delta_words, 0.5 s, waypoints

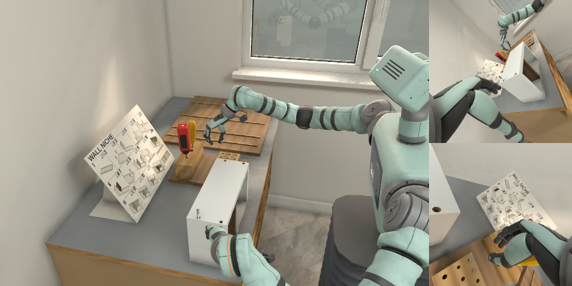R -9 714 1173, 0 100 -1, -99 0 -11, 20, tips 13 23 105, 20 55 106, 5 55 105. L -3 677 593, -9 97 24, 34 26 -90, 81, tips 12 10 103, 20 -89 104, 5 -90 106. Base. Camera 912, -1 52 85, 100 2 0

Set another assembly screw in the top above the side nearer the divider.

R left 3 down 121 near 1 cw 1 close 1t500500500i500500500m500499500 L right 0 tipaway 0t500500500i500500500m500501500 B500500500
